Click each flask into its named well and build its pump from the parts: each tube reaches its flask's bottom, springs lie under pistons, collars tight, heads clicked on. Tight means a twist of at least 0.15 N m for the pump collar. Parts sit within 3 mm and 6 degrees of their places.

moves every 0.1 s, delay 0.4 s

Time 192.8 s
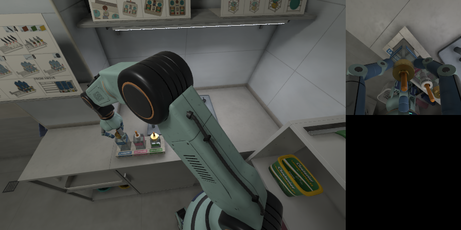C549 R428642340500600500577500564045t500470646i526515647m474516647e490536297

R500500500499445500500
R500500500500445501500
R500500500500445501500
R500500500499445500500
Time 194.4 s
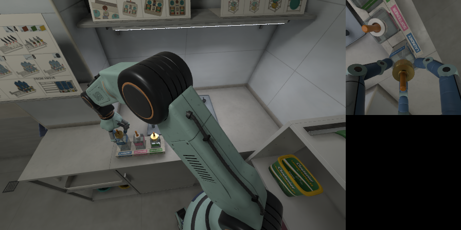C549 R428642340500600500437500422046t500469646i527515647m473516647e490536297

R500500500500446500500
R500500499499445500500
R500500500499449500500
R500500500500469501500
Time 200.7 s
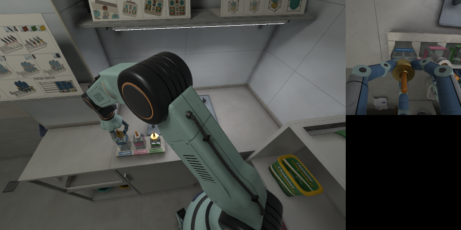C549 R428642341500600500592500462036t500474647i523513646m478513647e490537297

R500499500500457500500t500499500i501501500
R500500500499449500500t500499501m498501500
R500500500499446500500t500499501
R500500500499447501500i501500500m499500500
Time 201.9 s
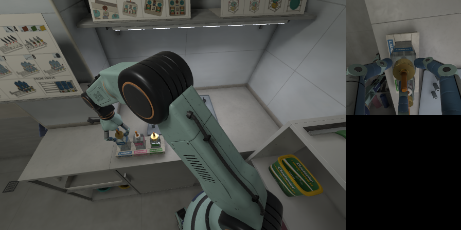C549 R428642340500600500529500596047t500468647i527515646m473516647e490537297

R500500500499446501500
R500500500500446500500
R500500500500451500500
R500500500500469500500
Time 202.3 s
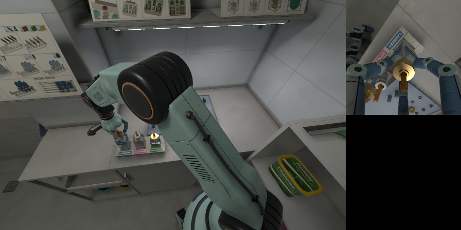C549 R428642340500600500451500587047t500468647i527515646m473516647e490536297

R500501500500489500500
hold
R500500500t500505500i496498500m504497500
hold
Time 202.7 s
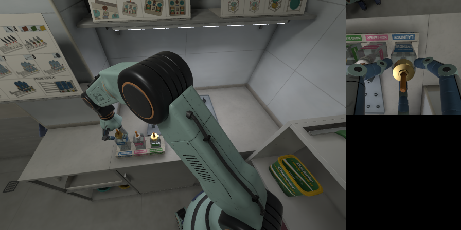C549 R428642341500600500404500528047t500468647i527515646m473516647e490536297

Rt500505500m505497500
Rt500505500i496498500m505498500
Rt500505500m501500500
Rt500506498i493496498m508495497
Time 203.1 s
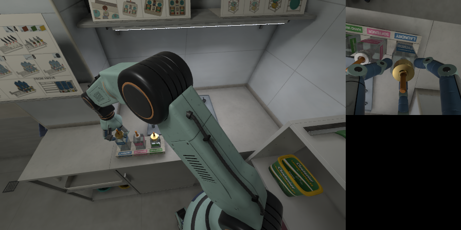C549 R428642341500600500404500526040t500472647i525514646m476514647e490536297

Rt500517492i479488489m523486487
Rt500524487i471483482m531482480
hold
Rm529483482
Rt500522489
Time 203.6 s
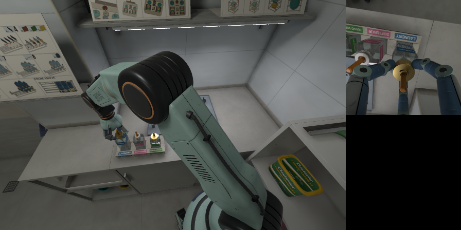C549 R428642341500600500404500527034t500476647i522513646m478512647e490537297

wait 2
R500500500500523500500
R500501500500546500500
R499502499500554499500t500523488i470484481m530482480
R499503499500555499500t500526485i467482477m533480476
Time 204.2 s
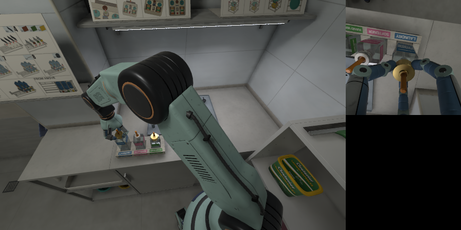C549 R428642341500600500404500527033t500477646i522513646m479512646e490537297

R499503499500556500500t500529483i464481473m536478472
R499502500501556500500t500530482i463480472m537477470
R499502500501555499500
R499502500500553500500
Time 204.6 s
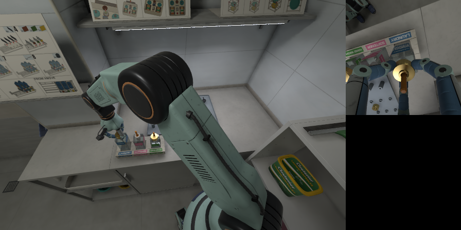C549 R428643340500600500449500586032t500477646i522512645m479513646e490537298

R500502500500540500500
R500502500500527500500
R500502500500520500500
R500502500500518500500
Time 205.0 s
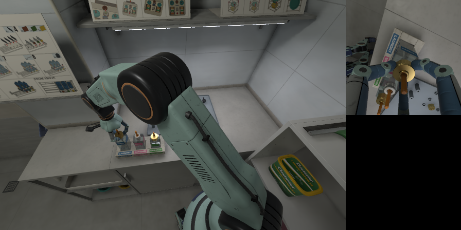C549 R428643340500600500528500596032t500477645i521512645m479513646e490537298

R500502500500518500500
R500502500500519499500
R500502500500519499500
R499502500500518500500i461482473m535475472
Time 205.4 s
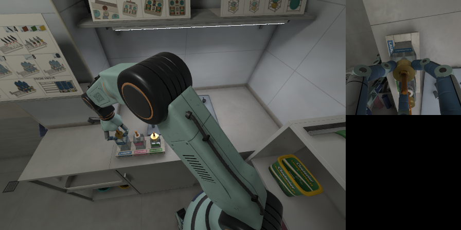C549 R428643340500600500560500580032t500477645i522512645m480513646e490537298

R499502501500519500500
R500501501500518500500t500529483i460484472m533472471
R499500500500498500500
Ri458487472m531470472
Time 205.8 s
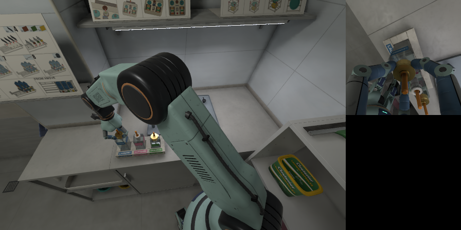C549 R428643340500600500578500563032t500478645i523510645m482515645e490537298

hold
R500501500
hold
Rt500525486i463486476m530474476
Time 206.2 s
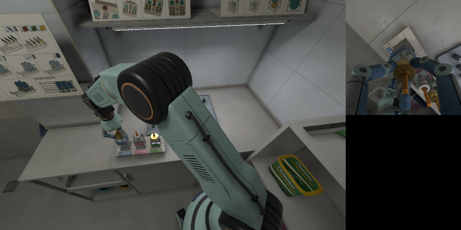C549 R428643340500600501583500556032t500477645i523510645m481515645e490537297

Rt500511495i483494493m514488493
R500502500t500499500i500500501m500500501
Rt500498500i502501500m498501500
R500503500t500496500i503503500m496502500
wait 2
Rt500498500m497500500
Rt500497501i500502501m497499500
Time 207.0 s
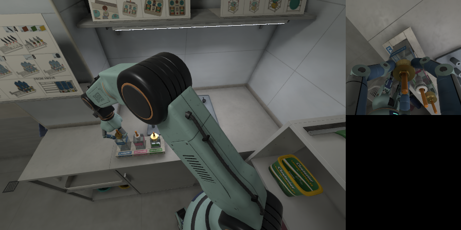C549 R428643340500600500583500556038t500474645i526512646m478517646e490537298

R500499500t500494501i503504501m495500500
R500491500t500494501i504504501m494501501
R500481500t500495500m495501500
R500475500
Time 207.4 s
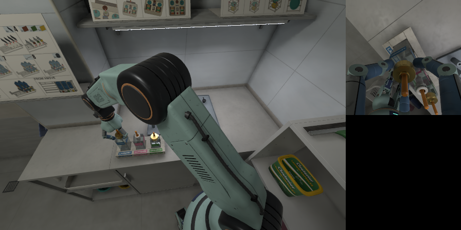C549 R428643340500600500583500556045t500470646i527514646m474517646e490537298

R500472500t500499500i501501500
R501471503
R504473506
R513473518500496500500
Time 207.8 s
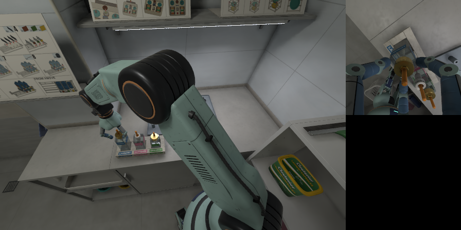C549 R428635340500600500583500556055t500464646i530517647m469518646e492535296

R522472531500492500500
R530475542500486500500
R535479550501480500500
R537483554501477500500
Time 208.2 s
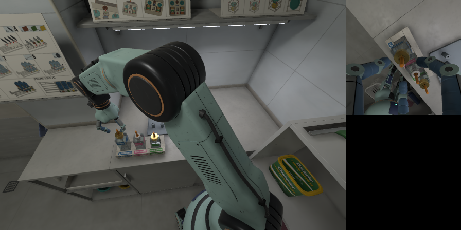C549 R431624344500600501582500558055t500464646i531518647m469518646e496531295

R538488554501476500500
R538494554501476500500
R539499555502476499500
R539505555502476499500
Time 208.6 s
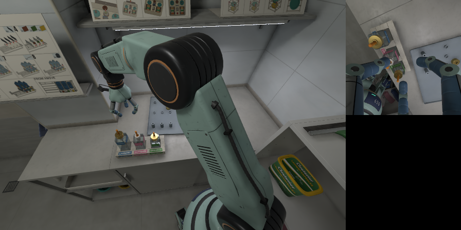C549 R447614368499600501559500580055t500464646i531518647m469518646e503531302

R538511554502476500500
R538519553502476500500
R536525550502476499500
R533534547502475499500
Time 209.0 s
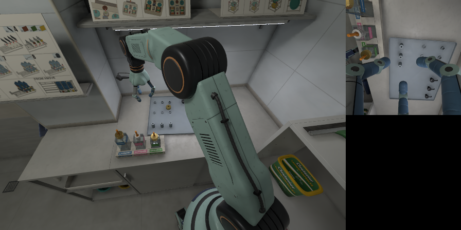C549 R463613389499600503531498595055t500464646i531518647m469518646e508537314

R530543543502475499500
R525551536502476499500
R520558529502476500500
R515561522502478500500
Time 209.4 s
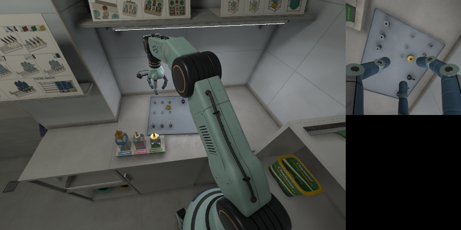C549 R479624411499600504494496600055t500464646i531518647m469518646e513552329

R510563515502480499500
R506557509502486499500
R502545504502493500500
R500531501501497500500
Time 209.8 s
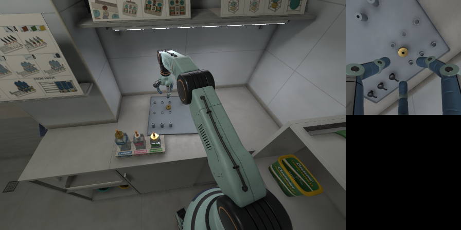C549 R489648424498600505460495591055t500464646i531518647m469518646e516571339

R499519500
R499509500
hold
hold
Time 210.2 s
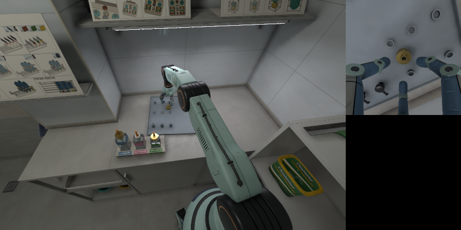C549 R491669426498600506447494585055t500464646i531518647m469518646e516583343

hold
hold
R499501500
hold
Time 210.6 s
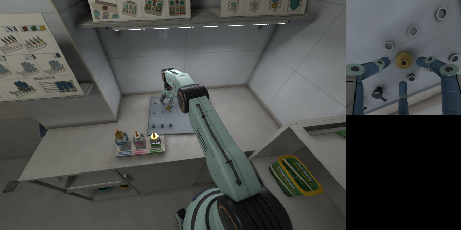C549 R491670427498600506447494585055t500464646i531518647m469518646e516584343

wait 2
R499510501501499500500
R498520501
R499521501
R500517501
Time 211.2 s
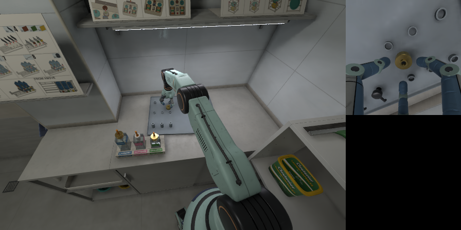C549 R490671427498600506447494585055t500464646i531518647m469518646e516585343

R500510500
hold
hold
Rt500504500i495497500m504498500
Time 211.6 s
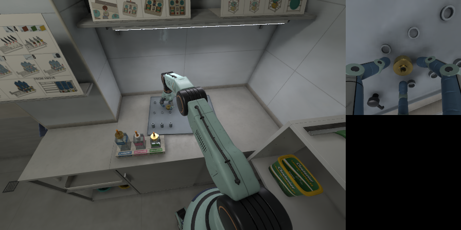C549 R490679427498600507446493584055t500464646i531518647m469518646e516590343

hold
Rt500504500i495497500m504498500
Rt500504500i495497500m504498500
Rt500504500i495497500m504498500
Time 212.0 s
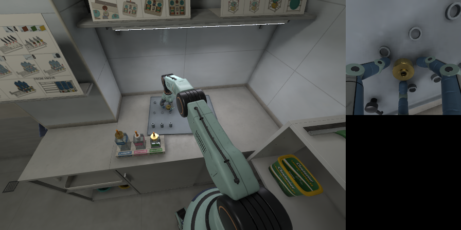C549 R490680427498600507446493584051t500467646i529516647m470517646e516591344

Rt500504500i495497500m504498500
Rt500504500i495497499m504498500
Rt500502500i499500499m504498500
Rt500511496i485491493m515492494
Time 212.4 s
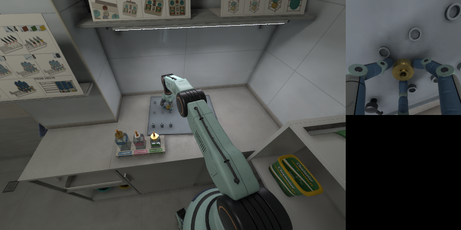C549 R490680427498600507446493584039t500472646i523513647m475514646e516591344

Rt500523489i470483481m529483483
Rt500526487i468482479m531482480
Rt500523489i472484482m527484483
Ri473484483
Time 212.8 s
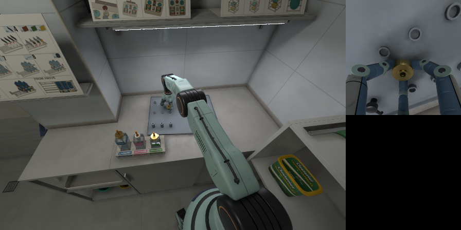C549 R490680427498600507447493584034t500474646i520511646m478513646e516591344

Rm526483483
hold
R500498500
R500488500500499500500
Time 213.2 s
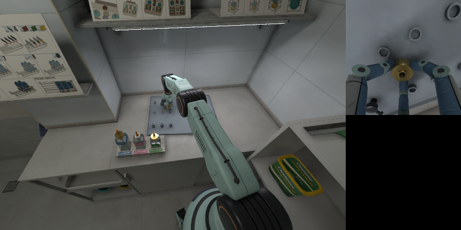C549 R490680427498600507446493584033t500474646i519511646m479513646e516591344

R500475500500498500500
R499460498500494500500
R498448495500489500500
R496440492499480499500t500524488i472483481m528482482
R495437489499472498500
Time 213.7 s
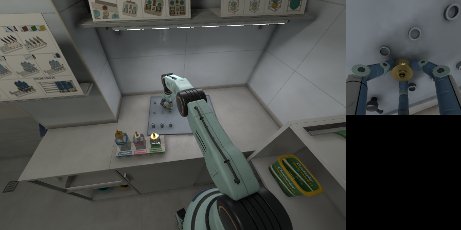C549 R490676427498600507446493584033t500474646i519511646m479513646e516587343

R494438485499467498500t500527485i468481477m531480478
R492437481499465498500t500530483i465479474m534478474
R490440476499464498500t500531482i464478472m535477472
R488442473498464498500
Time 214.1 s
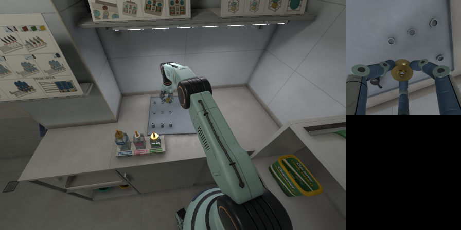C549 R488650424497600506424494565033t500474646i519511646m479513646e516570339

R486445469498464498500
R484447466499463498500
R483450462499464499500
R481454458498464499500
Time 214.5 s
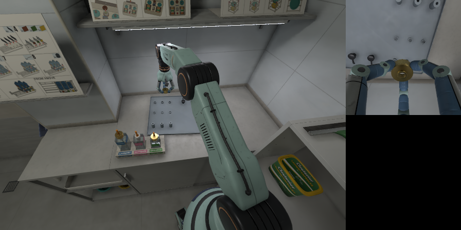C549 R485626415497600505403496523032t500475646i519511646m479513646e515552330

R479459454498464499500
R477463451498464500500
R476471447498464500500
R475480445498464500500i465478472m534476472
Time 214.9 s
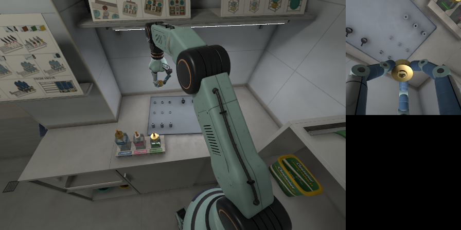C549 R477603400498600503405499469032t500475646i519511646m479513645e515537317

R475492445498465500500
R475504446498466500500
R477518451498467501500
R480531457498467501500
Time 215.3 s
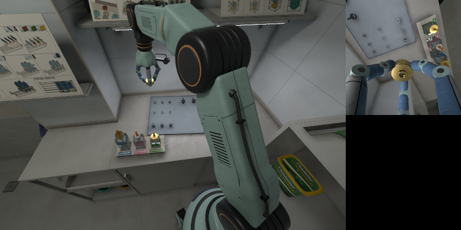C549 R467589378498600500435499424032t500475646i519511646m479513645e514525302

R484544465498466501500
R487552472499467502500
R491558480499471502500
R494557487499478501500
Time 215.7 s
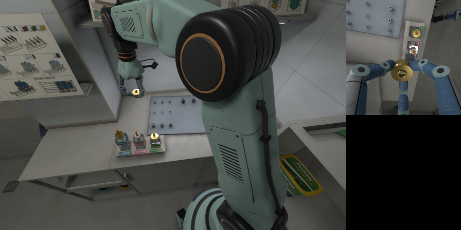C549 R456595353499600497489497401032t500475646i519511646m479513645e514519291

R497549493499486501500
R498538497500493501500
R500526499m534475473
R500515499
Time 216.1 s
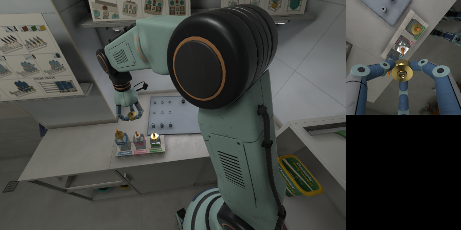C549 R451617344499600496528496404032t500475646i519511646m479513645e509522292

R500506500t500529484i468479476m532476475
Rt500524488i474483483m526480482
Rt500523489i476484485m524481484
hold
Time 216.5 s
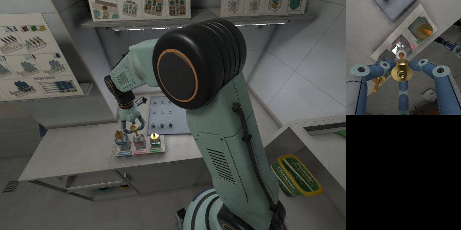C549 R451632342499600495538496407032t500474646i519511646m478512645e506525295

R500501500
R500507500
R500514500
R500517501
